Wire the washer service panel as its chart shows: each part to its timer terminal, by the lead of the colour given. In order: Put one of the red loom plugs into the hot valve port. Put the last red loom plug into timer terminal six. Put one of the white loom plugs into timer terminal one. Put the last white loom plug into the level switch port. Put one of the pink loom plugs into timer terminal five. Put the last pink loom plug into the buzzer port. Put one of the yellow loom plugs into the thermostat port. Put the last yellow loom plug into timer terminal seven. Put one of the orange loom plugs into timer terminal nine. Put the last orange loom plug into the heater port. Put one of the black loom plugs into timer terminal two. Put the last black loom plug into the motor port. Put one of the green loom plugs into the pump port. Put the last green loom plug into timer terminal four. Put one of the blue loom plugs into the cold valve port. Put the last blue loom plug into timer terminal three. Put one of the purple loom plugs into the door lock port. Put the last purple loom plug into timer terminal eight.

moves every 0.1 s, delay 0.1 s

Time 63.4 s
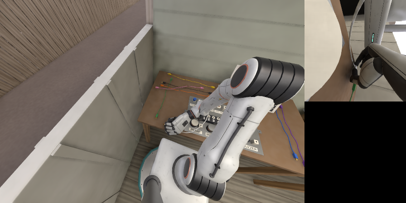C557 R527687318430564531459500409001t524551655i525583657m509562605r486557594l470556585e568546294 E522556

R501493501t503523487i505476484m500499495l501501496
R500485500i505477486m500500495r500500496l501501496
R500481499t503519490i504480488m500500495r500500496l501501496
R500487499t502515493i503483491m500500496r500500496
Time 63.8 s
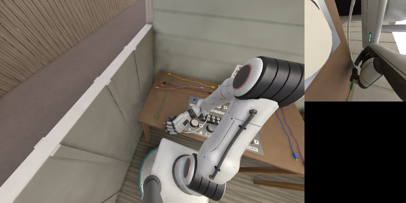C557 R527683318430564532459500409000t524552654i526582657m509561599r486557589l470557580e567544291 E522556

Rt502513494i503485492m500500496r500501496l501501497
Rt502516492i502482490m500500496r500501496l500501497
Rt502512495i501487493m500500496r499501496l500501497
R500499499t502511495i503488494m500500496r499501496l500501497
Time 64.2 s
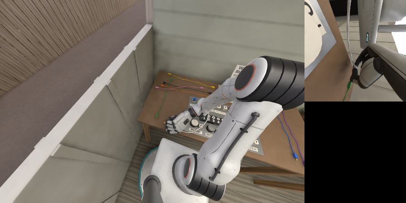C557 R527681318430564531459500409000t524552654i525581657m509561594r486558584l470558576e566542288 E522556

Rm500501497l500501497
Rm500502498r500502498
hold
R501495499
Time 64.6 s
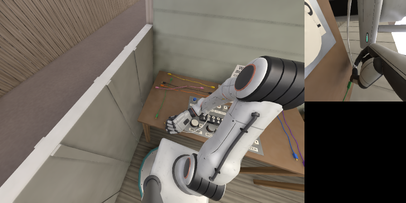C557 R527681318430564531459500409000t524552654i527581657m509563590r486559580l469559573e566542288 E522556

R502484499501499500500i501488493m500501499r499502499
R507473500505500501500
R516468502511502501500t502512494i502486492
R525465503518504501500t503515493i503484491
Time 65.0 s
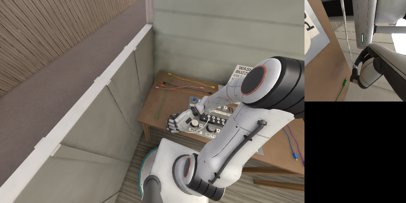C557 R528674318430563533459503409000t524552654i526581657m509564589r485561580l469559572e564539282 E522556

R531464503523503501500t503518491i504482489
R533464504526502500500t503521489i504479487
R533465506527501498500t504523488i503477485
R532466506528499495500t504525486i501475483
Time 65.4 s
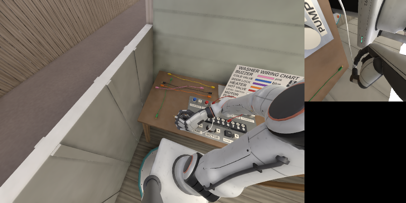C557 R541658322431548555455532416000t525552654i530581657m509564589r485561580l469559572e560531262 E522556

R530468506527496494500
R529469507526495493500
R530470508526494491500
R529470508525492490500
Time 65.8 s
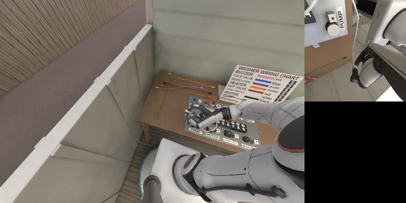C557 R556641326431525568465570438000t524552654i526581657m509564589r485561580l469559572e553529249 E522556

R528471508524491490500
R528472508523490489500
R529472509523489489500
R531474509522488489500
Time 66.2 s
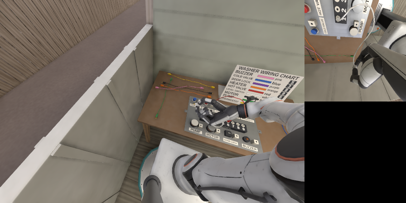C557 R568627329424513564486592464000t524552654i526581657m509564589r485561580l469559572e550529245 E522556

R534477510521487489500
R536481512521487489500
R538485513521486489500
R540489513520485489500t505527485i506473483
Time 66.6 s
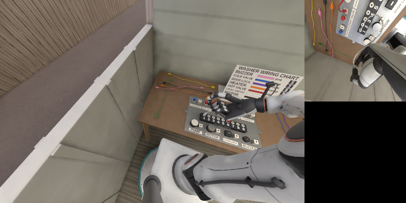C557 R583618333413508549507600495000t524552654i526581657m509564589r485561580l469559572e556529249 E522556

R540493513519485489500
R540496514519485489500
R538498513519485489500
R537498513519485488500
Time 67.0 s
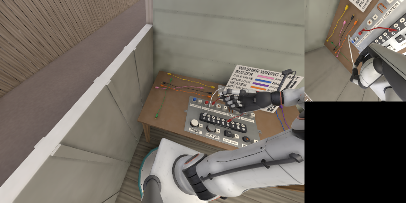C557 R600615338405513529521594527000t523552654i526581657m509564589r485561580l469559572e570532257 E522556

R535498512518485487500
R534498512518485487500
R534497512518485487500
R533497512518485486500
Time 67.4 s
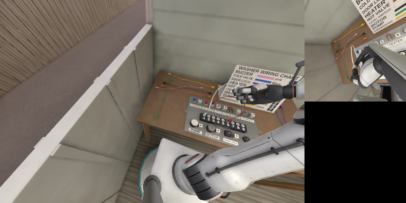C557 R614615342404524512527580554000t523552654i526581657m509564589r485561580l469559572e583538264 E522556

R532497511517485486500
R532497511517486485500
R533497511517486485500
R532501510517485485500
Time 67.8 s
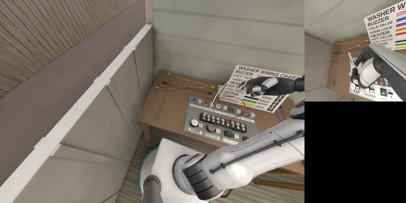C557 R630615346410544497525556579000t523552654i526581657m509564589r485561580l469559572e593545269 E522556

R531508510516484485500
R528518510515483487500
R523532509515481489500
R515546506515480492500
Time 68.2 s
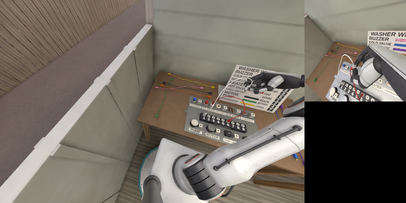C557 R646622351426566488509528596000t523552654i526581657m509564589r485561580l469559572e603555275 E522556

R505555504514479495500
R499559502513479496500
R497560501512481497500
R497556500510485498500
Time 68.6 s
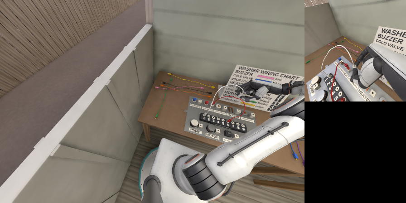C557 R650647352437575480479508597000t523552654i526581657m509564589r485561580l469559572e613571282 E522556

R498551500507491499500
R499542500504496500500
R499532499
R499521499501500499500
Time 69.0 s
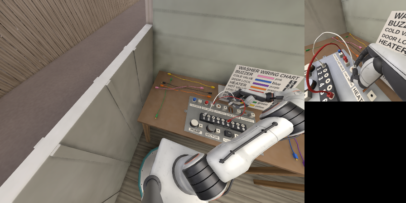C557 R649666352440577479466500594000t523552654i526581657m509564589r485561580l469559572e619585286 E522556

R499508500
R499501500500500499500t505525486i506474483
Rt504521488i505478486m500500498r500501498l500501499
Rt504517491i504481489m500501497r500501497l500501498
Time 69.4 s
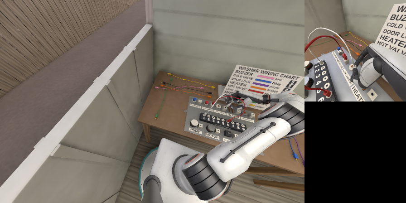C557 R649672352441578479466499594000t523552654i526581657m509564589r485561579l469559572e620587287 E522556

Rt503513494i503485492r500502497
Rt503512494i503486492m499500500r500501499
R498498500m500499502r500500501l501500501
hold
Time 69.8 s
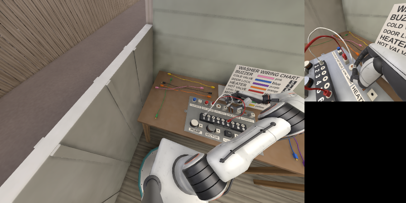C557 R649672352441578479466499594000t524552654i526581657m509565587r486562577l468560570e620587287 E522556

hold
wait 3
R499503499501500500500
R499507500502500499500
R499507500502500499500
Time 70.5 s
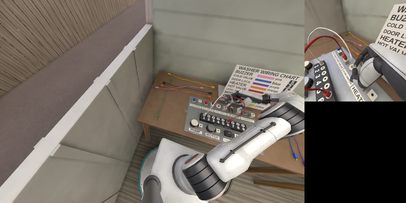C557 R649672352441578479466499594000t524552654i526581657m509564588r486562578l469560571e620587287 E522556

R499504500
R499504499
R499505499
hold
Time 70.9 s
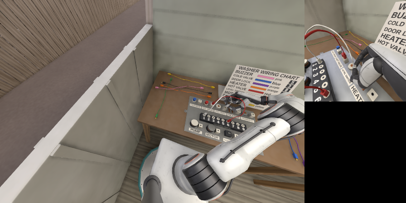C557 R649676353441579481466498594000t524552654i526581657m509564588r486562578l469560571e620588287 E522556

Rt502514494i503485492m500500501r500499501l501499501
Rt502517492i503483490
Rt502519491i503480489
Rt503522489i503478487
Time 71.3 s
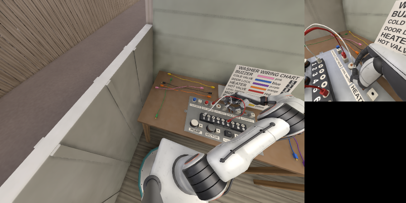C557 R649677353441579481466497594000t524552654i527581657m509564589r486561579l469559572e620588287 E522556

Rt504525487i505476485
Rt504527485i506473482
hold
hold
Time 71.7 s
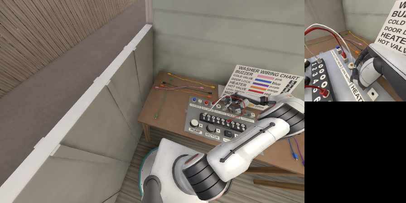C557 R649677353441579481466497594000t524552654i526581657m509564589r486561579l469559572e620588287 E522556

R499504499
R499508499
R499509498
R499511497
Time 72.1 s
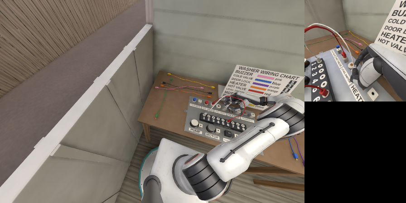C557 R649677353441579481466497594000t524552654i526581657m509564589r486561579l469559572e621589287 E522556

R499509497
R499509497
hold
hold
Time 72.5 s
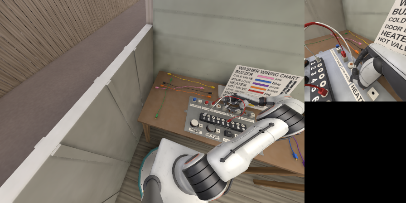C557 R650679353441579481466497594000t525552654i526581657m509564589r486561579l469559572e621590287 E522556

R499503498
R499499499
R499497499
R499497499
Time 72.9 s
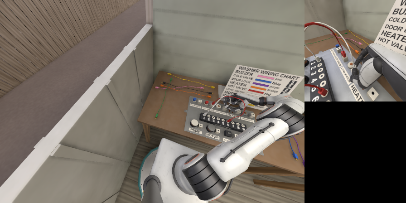C557 R650678353442579481466498594000t525552654i526581657m509564589r486561579l469559572e621590287 E522556

R499497499
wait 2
Rt502514493i503485492
R499498499t501500500i500499500
Rt500499500i500501500
Rt500498500i499502500
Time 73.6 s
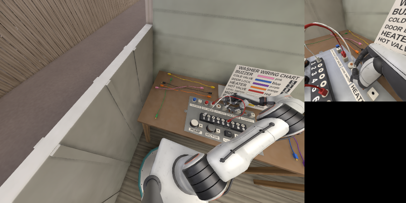C557 R649678352441579481466498594000t524552654i526581658m509564589r486561579l469559572e620589287 E522556

Rt501498499i500502499
Rt501497499i500502499
Rt500492500i499509499m500498506r500498505l501498504
Rt499487501i499512499m500499508l500498505
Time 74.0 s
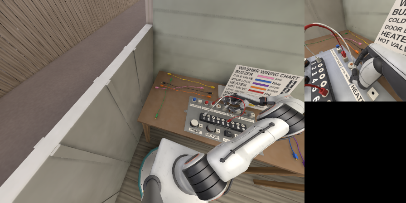C557 R649678352441579481466498594006t525548654i525585657m509564589r486561580l469559572e620589287 E522556

Rt499490501i499510499m500500508r500496506l501498508
Ri499504500m499500509r500498507
Rt500499500m499499507r500499506l500500504
Rm500499505r500501505l500500502
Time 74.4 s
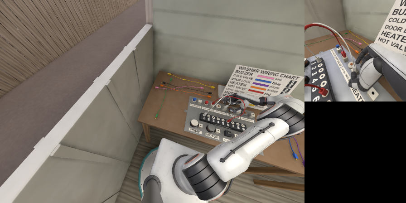C557 R649678352441579481466498594022t524537655i524597657m509562602r486557589l469556581e620589287 E522556

Rr500500503l500500502
Rm500500502r500500503
Rl501499502
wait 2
R505490495
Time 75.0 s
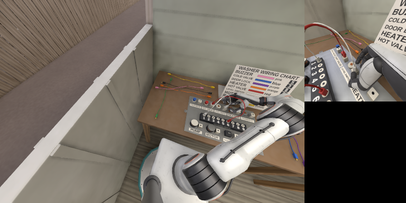C557 R649678352441579481466498594021t524537655i524597657m509562605r486557594l470556584e620589287 E522556

R511480490
R515469485
R514461482498501499500
R509452487492501493500
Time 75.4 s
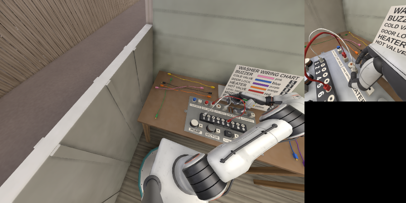C557 R654670349441579481466497594021t524537655i524597657m509562606r486557594l470555584e621587284 E522556

R502445494486501487500
R495444501482502482500
R491447504481503479500
R483454509482503478500
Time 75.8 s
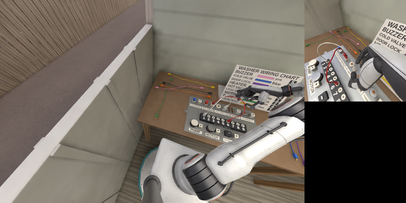C557 R657649345455583468471520594021t524537655i524597657m509562606r486557594l470555584e612570283 E522556

R475461515482502477500
R465472522483501476500
R458484526484500476500
R453493527486499475500
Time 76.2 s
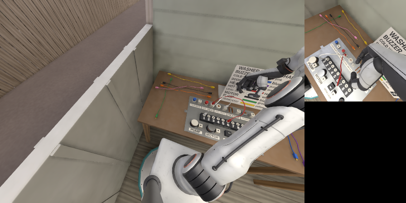C557 R649632350481583447487551585021t524537655i524597657m509562606r486557594l470555584e594554286 E522556

R452498527489498474500
R452500526493497473500
R452500526497496472500
R452500526502494473500
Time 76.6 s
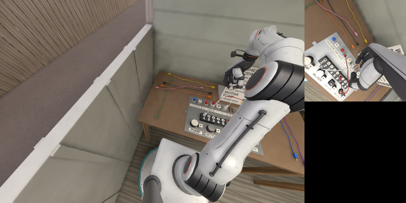C557 R633630359509575434507566575021t524537655i524597657m509562606r486557594l470555584e574545289 E522556

R455501527506493474500
R466504531510493475500
R478510536513493477500
R494526537513493480500
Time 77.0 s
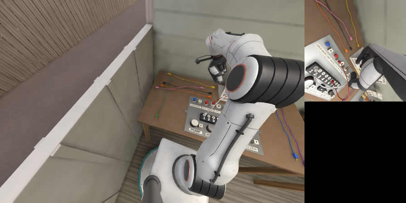C557 R614631374547566441528552581021t524537655i524597657m509562606r486557594l470555584e558541288 E522556

R505542537514493483500
R511550534514493487500
R511551531513492491500
R512551530512492495500
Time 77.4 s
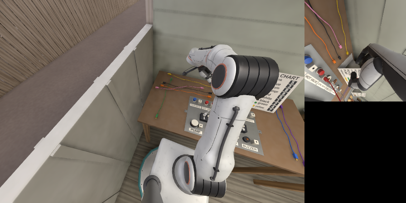C557 R615643390567561457531530590021t524537655i524597657m509562606r486557594l470555584e554546296 E522556

R512550529511493499500
R511546524509494501500
R510541519507495501500
R507533511
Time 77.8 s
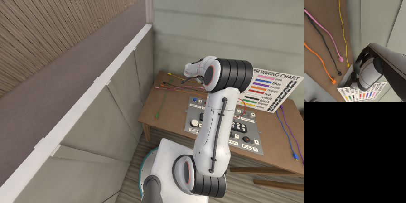C557 R620668406574563475523512597021t524537655i524597657m509562606r486557594l470555584e557556307 E522556

R505527503
R503514499
R502504498
hold
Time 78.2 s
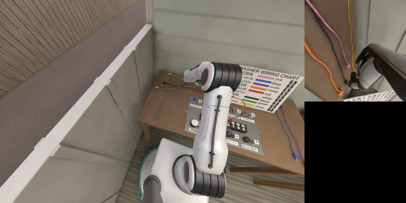C557 R621679409574564478521509597021t524537655i524597657m509562606r486557594l470555584e558563313 E522556

R501500499501500500500
hold
hold
hold
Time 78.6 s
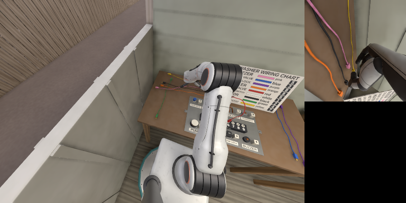C557 R621679409574564479520508598021t524537655i524597657m509562606r486557594l470555584e559563313 E522556

hold
R502499498
hold
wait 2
R501506499500502500500t501505500i501495500
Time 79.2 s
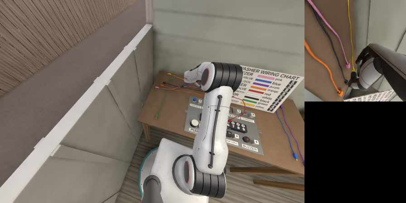C557 R622679409574564479520508598021t524537655i524597657m509562606r486557594l470555584e559562313 E522556

R501513499500503500500
R501516499500503500500t500504500i500494500
R500514499t500502500i501495500
R500511499i501494500
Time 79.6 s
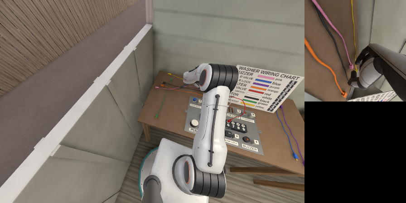C557 R622683409573564477523509597015t525541655i525592657m509562606r486557594l470555584e559566316 E522556

R500508499t500502500i501494500
Rt500503500i500494500
R500502498t500504500i500495500
Rt500504500i501494500
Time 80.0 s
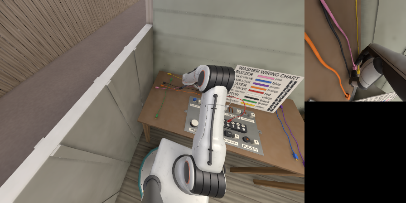C557 R622688409573564476524508597009t525544655i525586657m509562605r486557594l470555584e559568317 E522556

Rt500504500i501494500
Rt500504500i501494500
Rt500504499i501494499
Rt500504497i501494496m500500499r500500499
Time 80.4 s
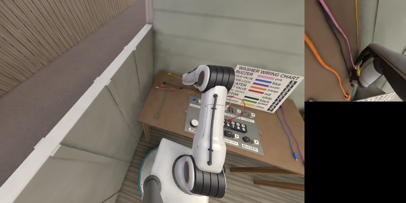C557 R622687410573564477524508597003t525548655i526582658m509562605r486557594l470555584e559568317 E522556

Rt502514492i503485490m500500496r500500496l500501497
R501499497t503523488i505477485m500500495l501500496
R500493497t503525487i505475484m500500495r500500496l501501496
R500484498t503524488i505476485m500500495r500500496l501501496
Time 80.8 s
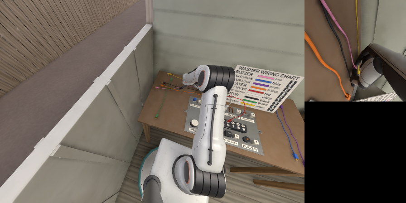C557 R622688409573564476524508597000t525550653i526580656m509562603r486557592l470556582e559568317 E522556

R500479499t503520491i504479488m500500496r500500496
R500486499t503516493i503483490m500500496r500501496l500501497
Rt503511495i502487493m500500496r500501496l500501497
Rm500500496r499501496l500501497
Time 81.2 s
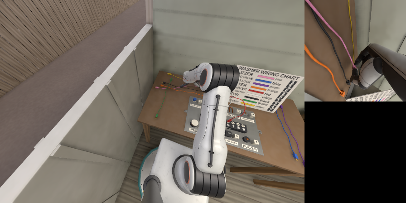C557 R622681409573564476524508597000t524550654i527579657m509562596r486557586l470557577e559564314 E522556

Rm500500496r499501496l500501497
R501497499m500501496l500501497
R500488499r500502498l500501498
R500478497501500501500m500502498
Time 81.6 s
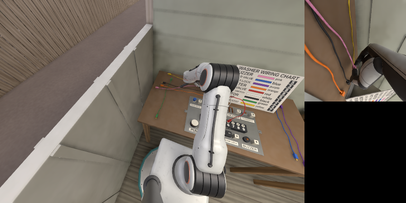C557 R622681409573564476524508597000t524550654i526579657m509562591r486558582l469559574e559564314 E522556

R498468489503497504500t502513494i502486492r500502499
R496461480505494507500r499502499
R495457474507492511500
R495459472509492513500t503516493i503484490
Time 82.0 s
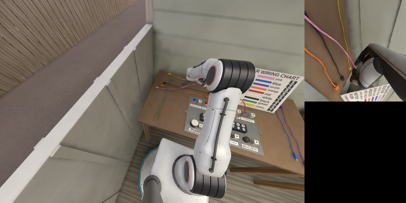C557 R621668405571568483519505598001t524550654i526579657m509564589r486560580l469560572e559553304 E522556

R496458470510492514500t503520490i504480487
R496457469511491516500t504522489i505478486
R495456468512491517500t504525487i505476483
R494454465512491518500t504526486i505474482
